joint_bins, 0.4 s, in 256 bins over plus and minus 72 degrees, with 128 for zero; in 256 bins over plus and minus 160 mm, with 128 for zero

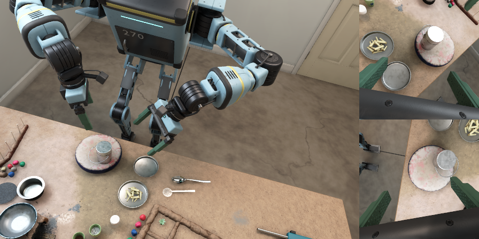R joints 137 15 -103 69 -63 78 -64, 598 -35 171, -4 24 -97, 91 40 7, 110. L joints 125 49 -95 98 101 -48 -1, 607 153 140, 32 -56 -77, -76 -64 14, 110. Torso joints 347. Camera 1132 264 814, -69 -2 -73, -20 96 17

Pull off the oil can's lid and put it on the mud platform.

121 119 126 112 128 119 148 255 109 121 139 116 141 139 87 255 128
